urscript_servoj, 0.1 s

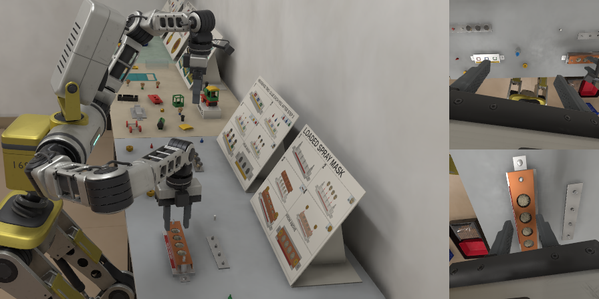R joints 116 49 -107 122 -74 84 -42, 359 -172 78, 0 0 -100, 93 36 0, 40. L joints 155 24 -122 82 -35 102 -134, 380 136 338, 0 0 -100, 0 -100 0, 110. Torso joints 271. Base. Camera 451 -1409 864, 1 91 -41, 100 2 7
servoj([2.0285, 0.8508, -1.8712, 2.1272, -1.2922, 1.4637, -0.7276]) # right
rq_move(163) # right
servoj([2.6986, 0.4254, -2.1294, 1.4293, -0.6099, 1.7767, -2.3349]) # left
rq_move(0) # left
set_torso([0.271])
set_base([0.000, 0.000, 0.0000])

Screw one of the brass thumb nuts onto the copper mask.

servoj([1.9964, 0.7093, -1.8095, 2.1483, -1.2775, 1.4405, -0.8134]) # right
